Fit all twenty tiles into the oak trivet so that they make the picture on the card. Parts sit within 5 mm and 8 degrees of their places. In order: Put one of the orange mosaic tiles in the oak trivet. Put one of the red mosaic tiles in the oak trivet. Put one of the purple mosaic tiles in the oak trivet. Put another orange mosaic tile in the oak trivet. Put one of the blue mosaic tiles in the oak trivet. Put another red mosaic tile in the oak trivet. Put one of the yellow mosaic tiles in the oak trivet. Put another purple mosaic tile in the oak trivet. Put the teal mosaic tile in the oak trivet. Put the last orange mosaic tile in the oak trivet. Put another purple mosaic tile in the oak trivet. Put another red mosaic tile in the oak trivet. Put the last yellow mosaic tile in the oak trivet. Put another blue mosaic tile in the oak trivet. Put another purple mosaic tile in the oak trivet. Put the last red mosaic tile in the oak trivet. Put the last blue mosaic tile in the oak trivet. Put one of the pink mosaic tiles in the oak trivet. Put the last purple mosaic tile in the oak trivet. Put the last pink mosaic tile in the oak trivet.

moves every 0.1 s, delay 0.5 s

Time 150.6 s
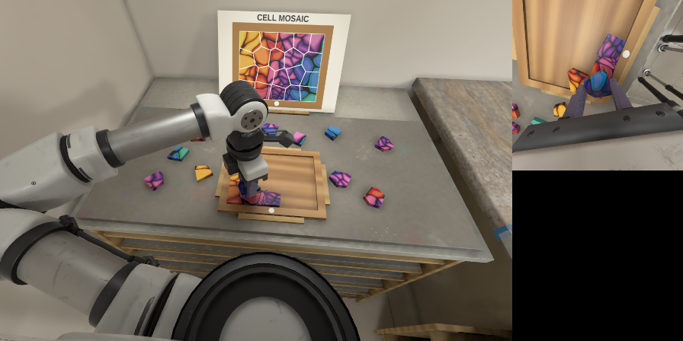C553 R496615328500600500538500407043e417559285 E505553

R504502499
R501501500
hold
hold
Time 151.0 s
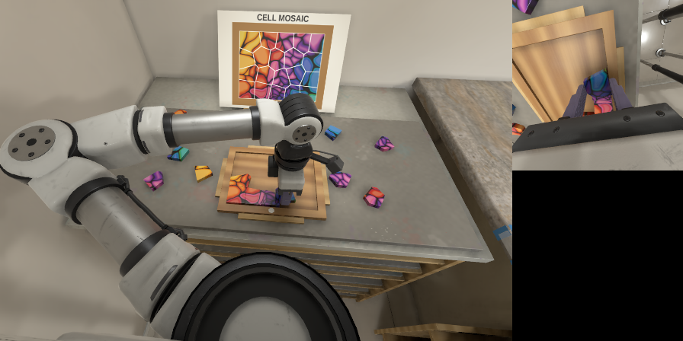C553 R518620325501600500491500400043e429561307 E505553

hold
hold
hold
R500501501
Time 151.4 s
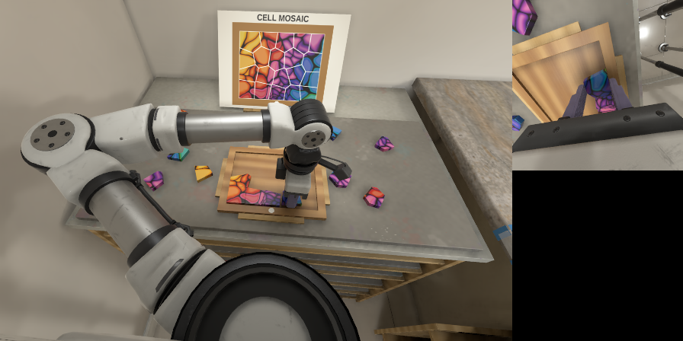C553 R520621325500600500487500401043e430561308 E505553

R500502501
R500503500
R500504500
R499505500
R498504500
R498505500
R499506499
R500504499
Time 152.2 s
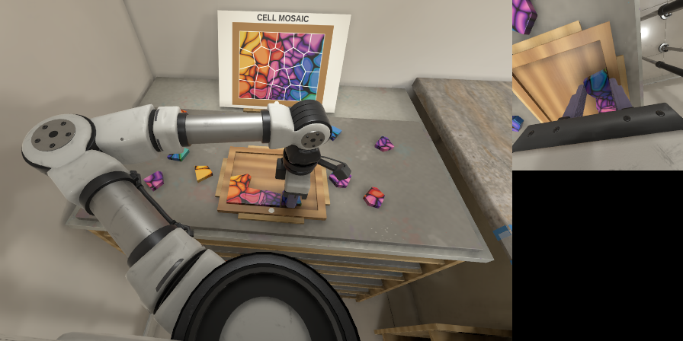C553 R520622325500600500487500401043e430562308 E505553

R500502500500499500510
R500501500500499500507
hold
hold
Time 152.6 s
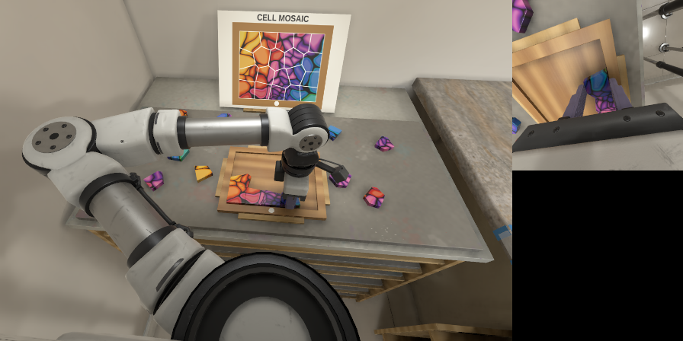C553 R519624325500600500487500401043e430563308 E505553

hold
hold
hold
hold
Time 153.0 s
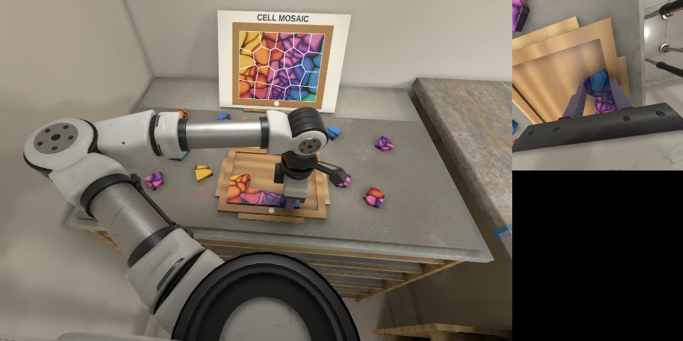C553 R519625325500600500488500401043e430563308 E505553

R500495500
R499488501500499500512
R494483506500495500500
R486481513500490500500
R476484522500482500500
R466488531500475500500
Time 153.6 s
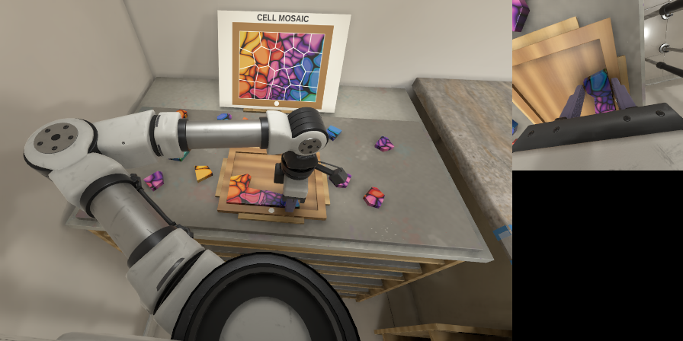C553 R519625325500600500488500401050e430563308 E505553

R459493537500470500500
R455498540500467500500
R454500541500465500500e490501483
R454500542500465500500e493501488
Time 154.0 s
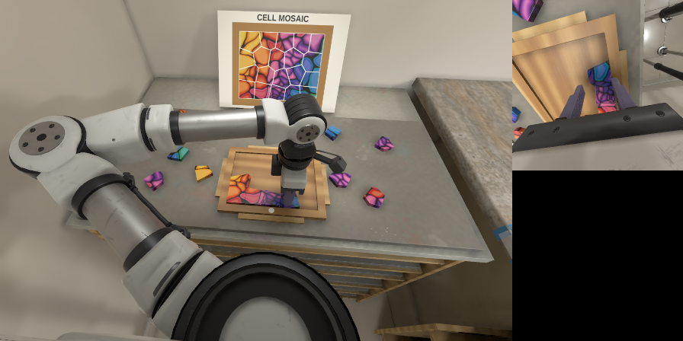C553 R516618328500600501496501400052e428560305 E505553

R453500542500466500500e496501493
R454500542501466501500
R454501542501466501500
R454502542501466500500
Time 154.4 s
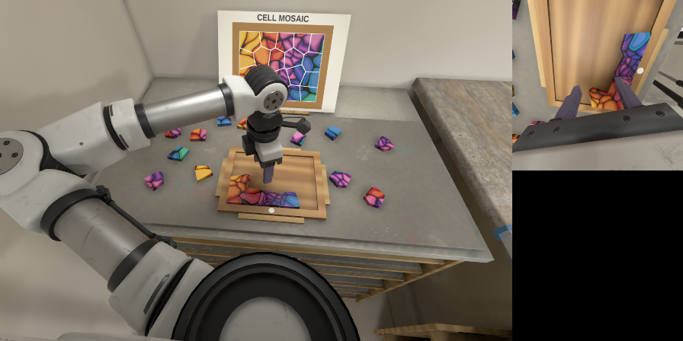C553 R499615343501600500538500408062e422558295 E505553

R455507541501466500500
R458513539500468501500
R466514533500474501500
R475512525501481501500
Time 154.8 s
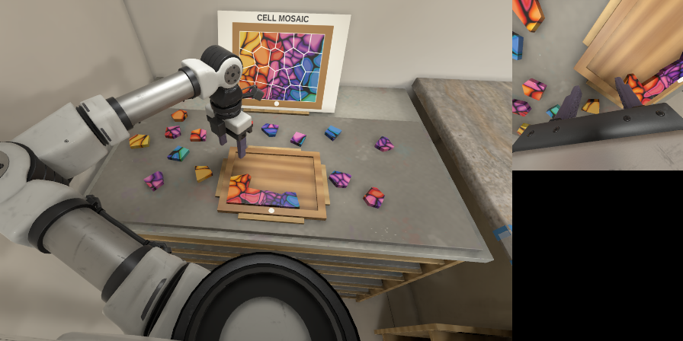C553 R479615361501600500579499439062e420559292 E505553

R485509515501488501500
R493506508501494500500
hold
hold
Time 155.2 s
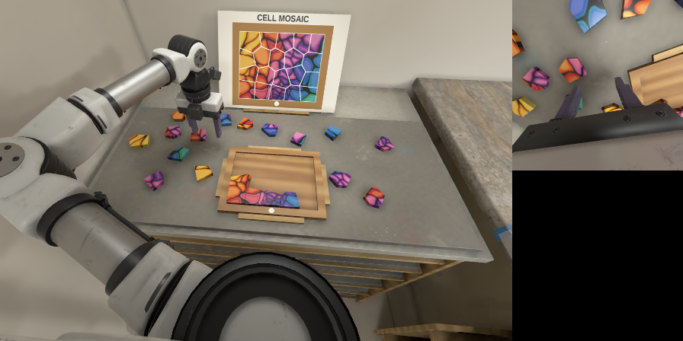C553 R459618378501600500599499485062e422560296 E505553

R500500500
hold
hold
hold
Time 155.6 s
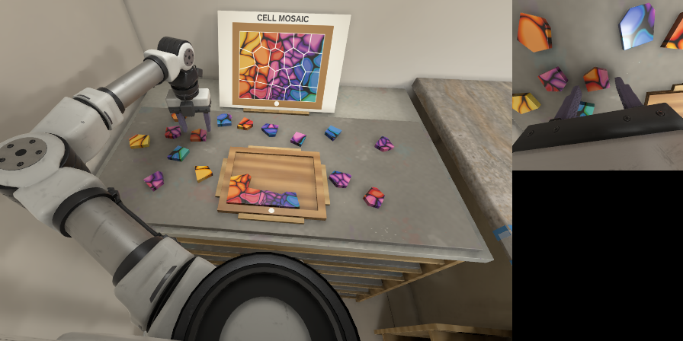C553 R452622386501600501600499506062e424562299 E505553

hold
R500504500
R500508500
R500510500
R500510501
R500508501500499500500
R500504501500499500481
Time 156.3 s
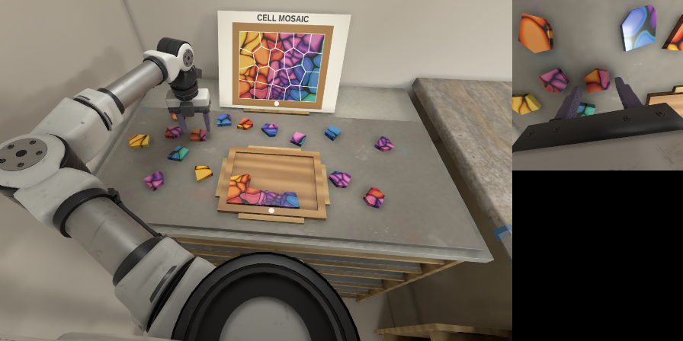C553 R451622386501600501600499506062e424562299 E505553

R500501500
R500500499
hold
R500500499
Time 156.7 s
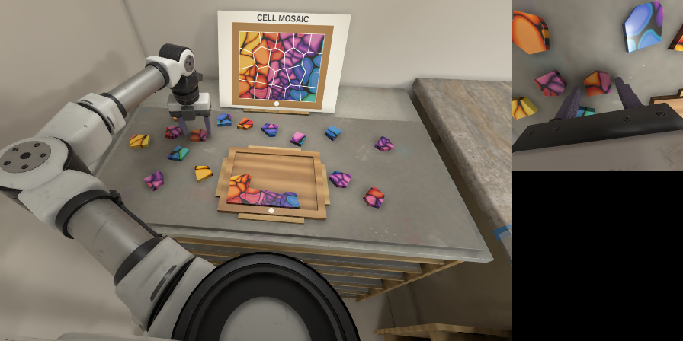C553 R451626386500600501600499505062e423564299 E505553

hold
R500500500
R500500500500500500495
hold
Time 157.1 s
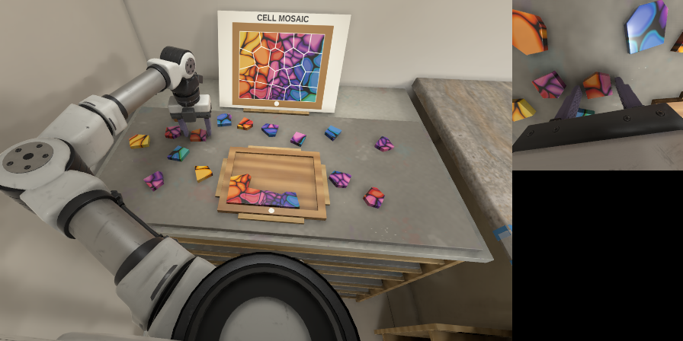C553 R451627386500600501600500506055e423564299 E505553

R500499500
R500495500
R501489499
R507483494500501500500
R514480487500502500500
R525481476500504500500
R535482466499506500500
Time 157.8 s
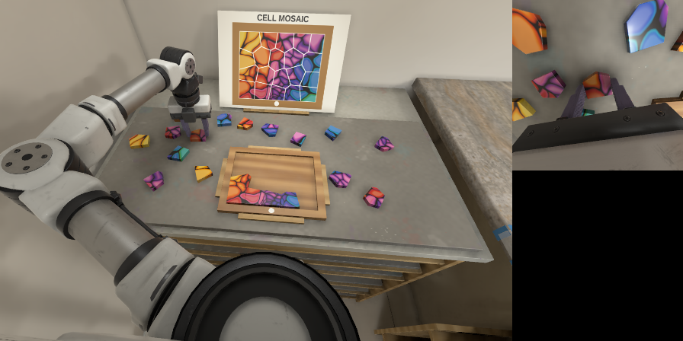C553 R451627386500600501600499506047e423564299 E505553

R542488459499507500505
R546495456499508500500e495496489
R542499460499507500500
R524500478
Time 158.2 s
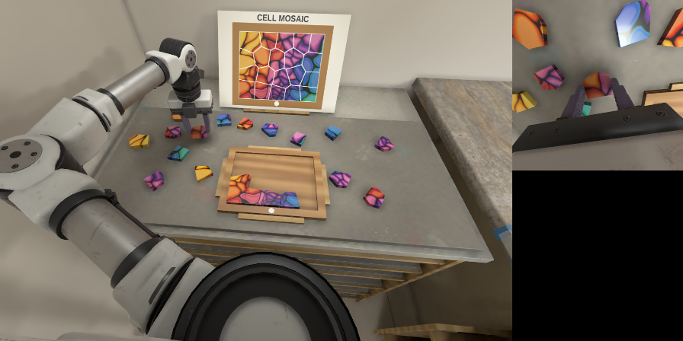C553 R456619382500600502600500504048e422559296 E505553

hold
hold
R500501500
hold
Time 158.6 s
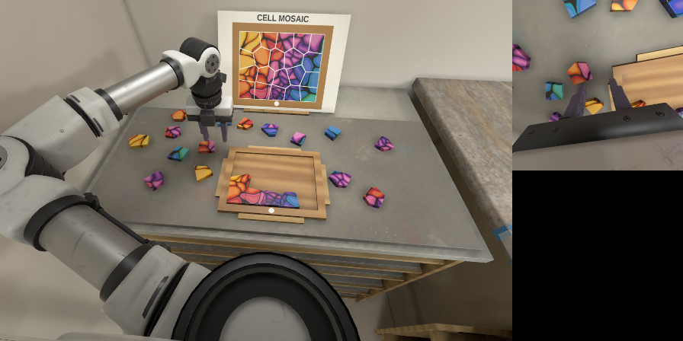C553 R472615367500600501600500495042e420556291 E505553

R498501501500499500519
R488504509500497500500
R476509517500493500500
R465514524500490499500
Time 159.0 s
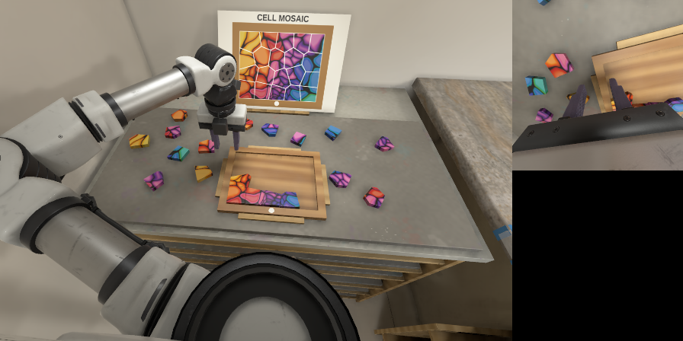C553 R478615361500600501600500492043e420556291 E505553

R460515527500489500500
R470511520500492500500
R484507511501495500500
R494503504
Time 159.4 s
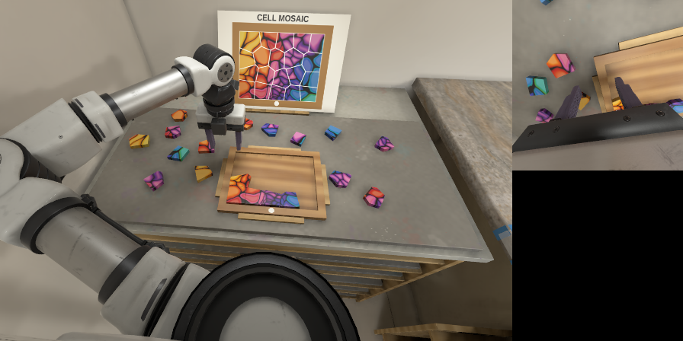C553 R476616362500600501600500494062e420556291 E505553

hold
hold
hold
hold
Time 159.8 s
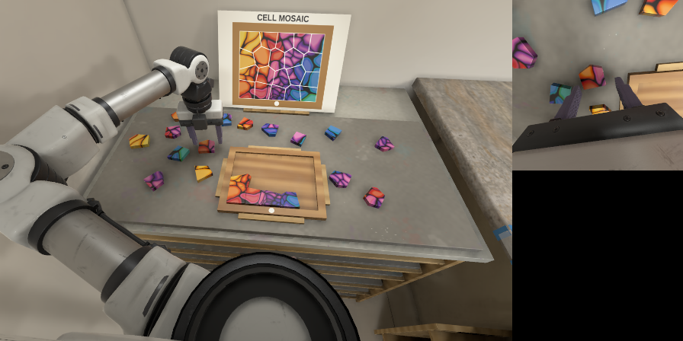C553 R461621372501600500600499508062e420560291 E505553

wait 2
R500504500
R500508500
R500510500
R500509499
R500507499
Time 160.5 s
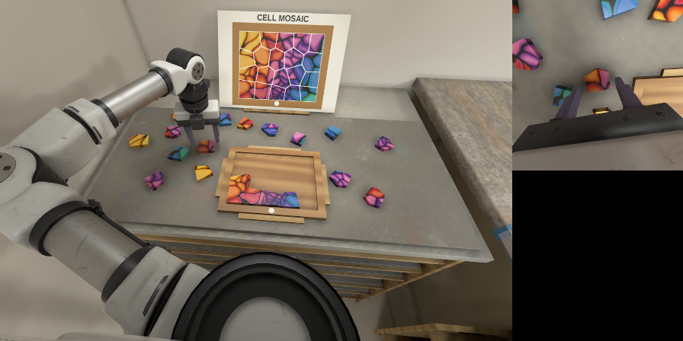C553 R460622373501600501600499510062e419560291 E505553

R500504499500500500481
R500502500
R500501501
hold
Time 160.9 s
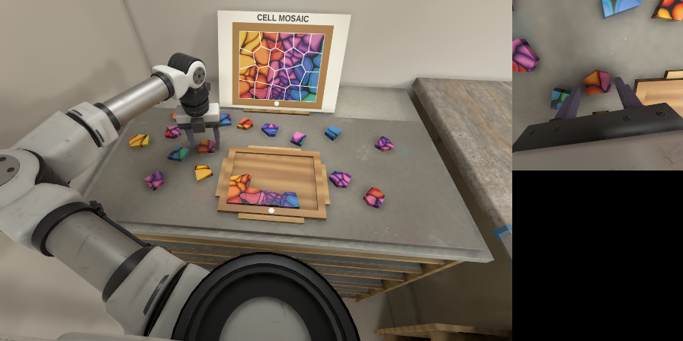C553 R460625373501600501600499510062e419562291 E505553

hold
hold
R500494500500500500494
R501489499
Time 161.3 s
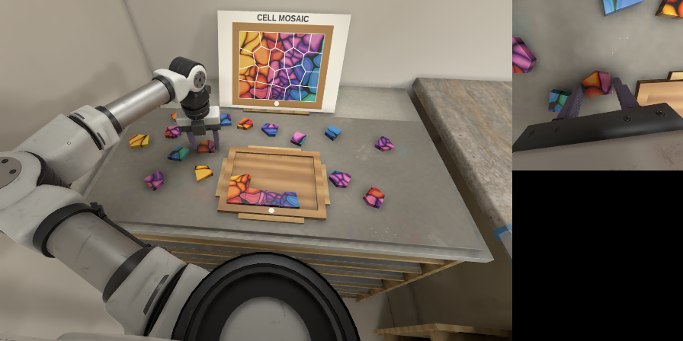C553 R460627373500600501600499510048e419563291 E505553

R507484494500502500500
R514481487500504501500
R526480478500506501500
R537482469499508500500
R545488463499510500500
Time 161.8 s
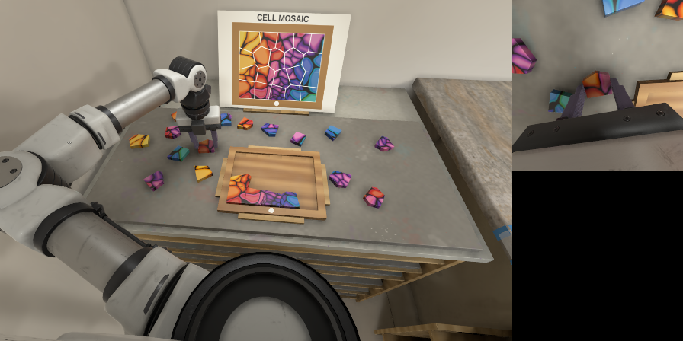C553 R460626373501600501600499510047e419562291 E505553

R548495459499511499500
R549502459499511499500e501500503
R547508460499510500500e503503509
R539511467500508500500
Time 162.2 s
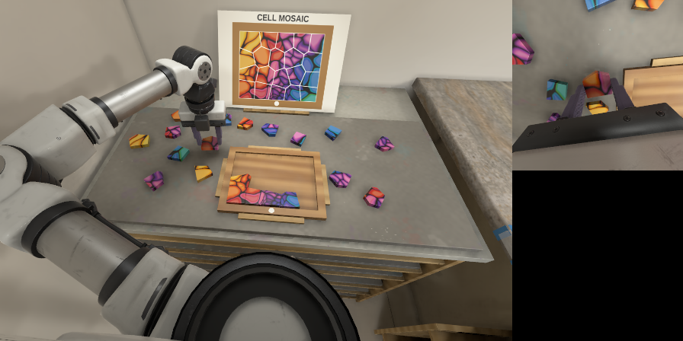C553 R466618368500600501600500504047e419557290 E505553

R529511476500506499500
R518509485499504499500
R510506492
R504503497500501500500
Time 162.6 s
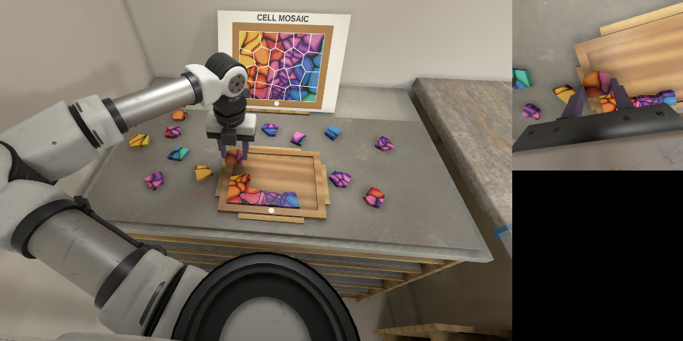C553 R486616351500600501599500489047e420554289 E505553

hold
hold
hold
hold
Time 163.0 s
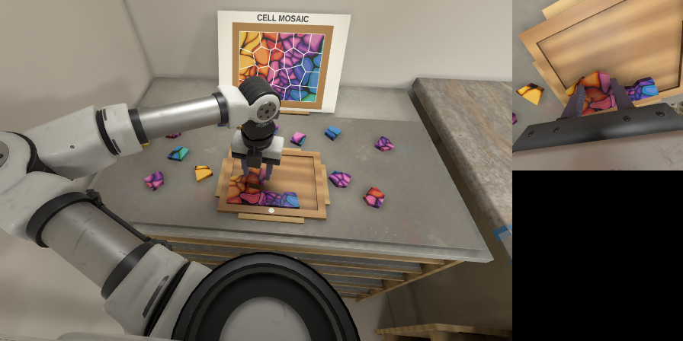C553 R499620340500600501598500479047e421556293 E505553

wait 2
R500501500
R500502500
R500503500
R500504500
R499504498
R497504495
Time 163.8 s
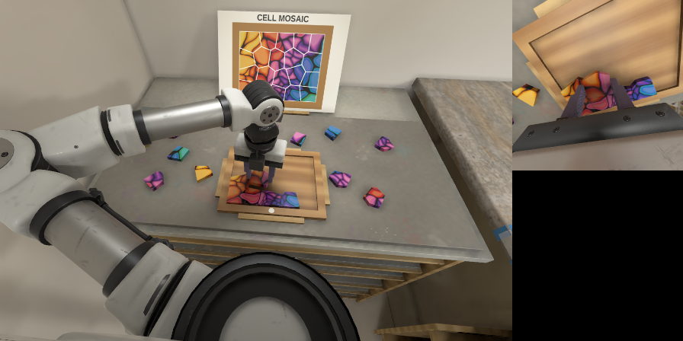C553 R500621339500600501598500478047e422556294 E505553

R497503496
R499503499
hold
R500501500500500500510
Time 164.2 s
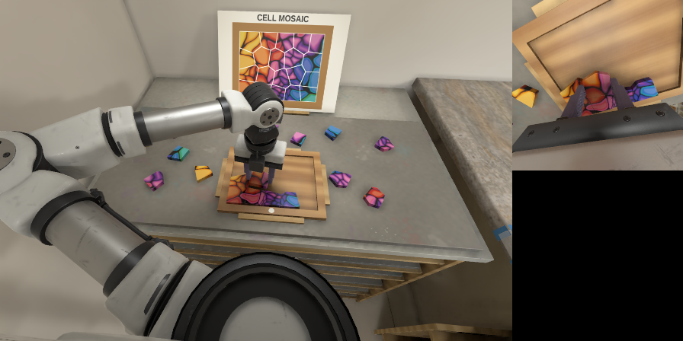C553 R500622339500600500598500478047e421557294 E505553

R500501499500500500503
hold
hold
hold
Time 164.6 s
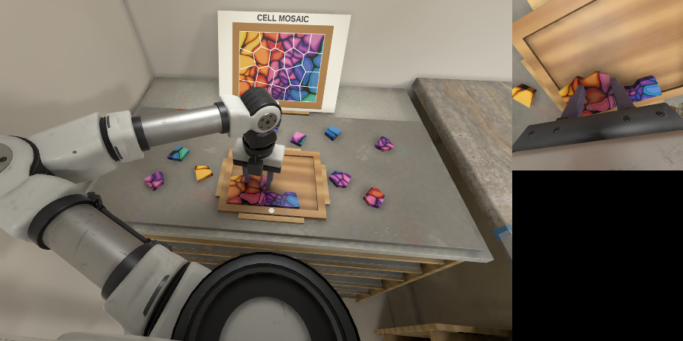C553 R499624338500600501598500478047e421557293 E505553

hold
hold
hold
hold
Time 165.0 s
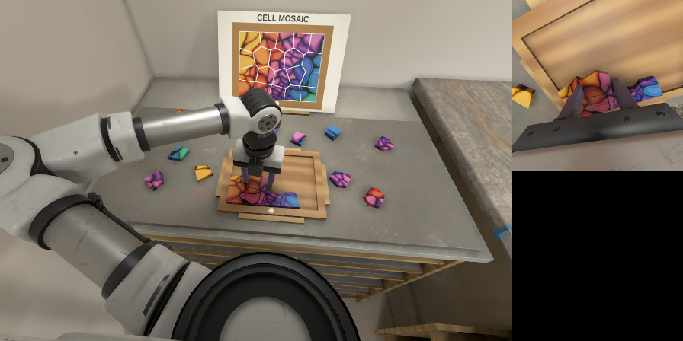C553 R499624338500600501598500478057e421557293 E505553

R500494500
R499489500500499500510
R491484502500497500500
R481482505500493500500
R466485508500486499500
R453492511500481500500
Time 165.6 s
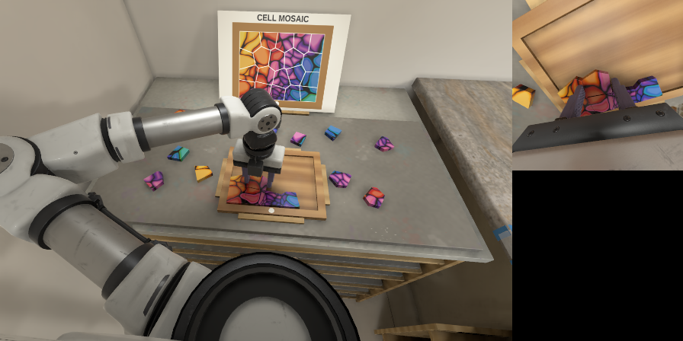C553 R499624338500600501598500478050e421557293 E505553

R445503513500478500500
R444511514500477500500
R452513511500480500500
R463511508500485501500e495509486
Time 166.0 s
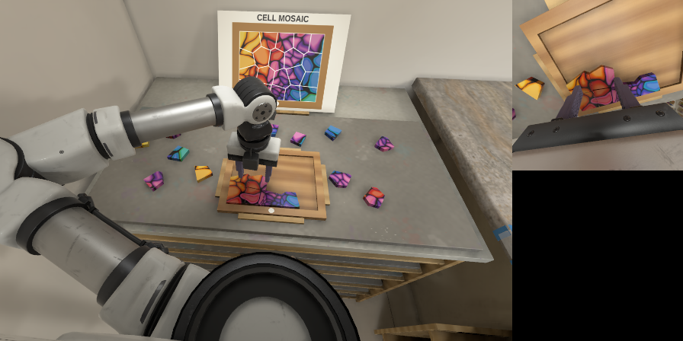C553 R495618338500600501599500483060e419554289 E505553

R477509506500491501500e497507493
R489506503500495500500
R496503501
hold
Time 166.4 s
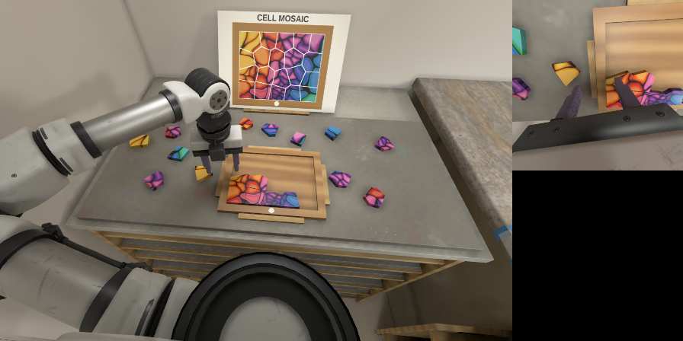C553 R473618344501600501599499515060e414555275 E505553

hold
hold
hold
hold
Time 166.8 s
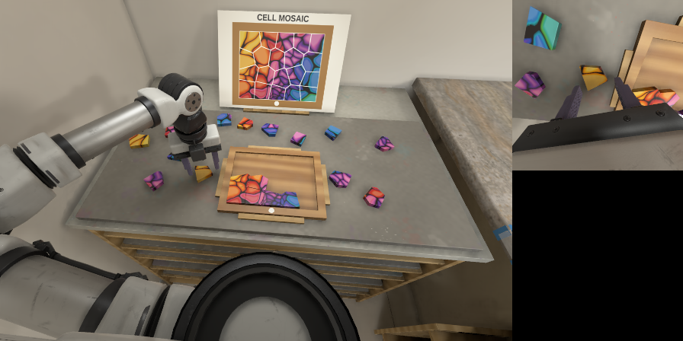C553 R462622346501600500595499531060e412558270 E505553

hold
R500504500
R500507500
R500510501
R500510501
R500508500
R500504500500500500481
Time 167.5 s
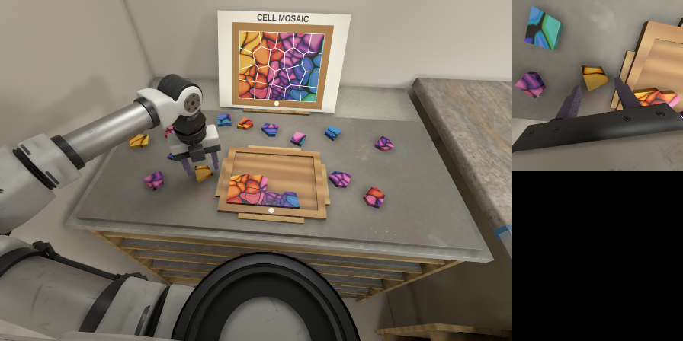C553 R462622347500600501595499531060e412558270 E505553

hold
R500500499
hold
hold
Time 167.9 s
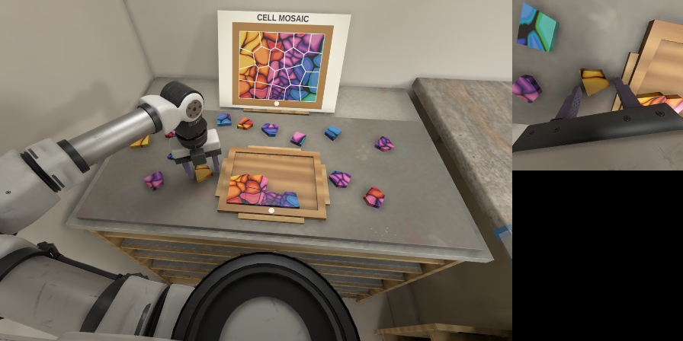C553 R462626347500600501595499531060e412559271 E505553

hold
R500495500500500500495
R503489500500501500500
R517483501500507500500
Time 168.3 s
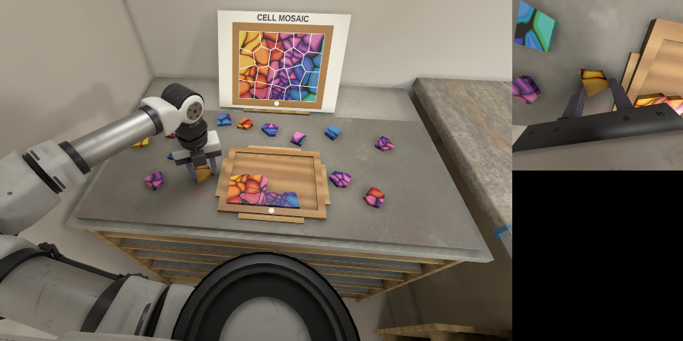C553 R462627347501600501595499531045e412560271 E505553

R533482501500515500500
R549489502500522501500
R555497502500524500500
R542501501500518500500
R523503500500510499500
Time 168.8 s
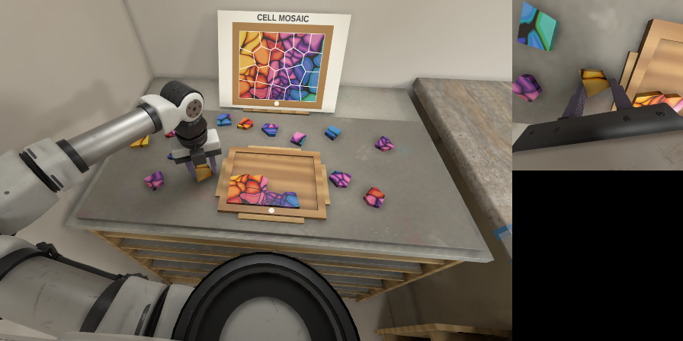C553 R462624347501600501595499530044e412559271 E505553

R508503499500504499500
R502501500
hold
hold
